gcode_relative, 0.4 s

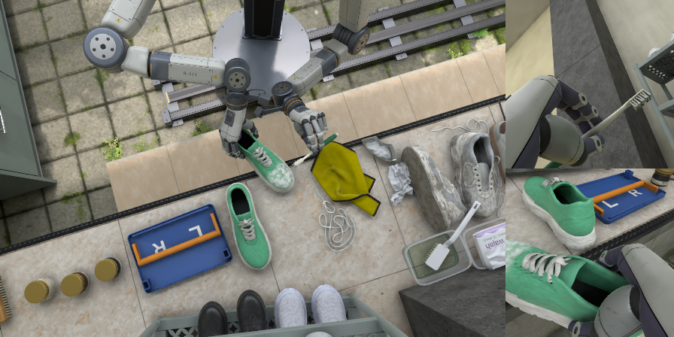R 545 -29 40, 28 42 -86, 83 -55 0, 57, tips 15 13 124, 20 85 126, 4 85 125, -12 83 121, -27 83 109. L 562 159 107, 91 41 -5, 3 -17 -98, 6, tips 16 -34 124, 23 -56 126, 5 -53 123, -10 -43 56, -22 -42 51. Base. Camera 752 -11 1066, -13 0 -99, -5 100 0

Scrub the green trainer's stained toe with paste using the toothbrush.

T1 G91 G1 X0.0 Y0.0 Z0.0 A0.0 B0.0 C0.0 S42.4
T2 G91 G1 X5.8 Y-7.4 Z-2.3 A0.0 B0.0 C0.0 S0.0
T2 M100 (thumb) -0.1 0.1 -0.1
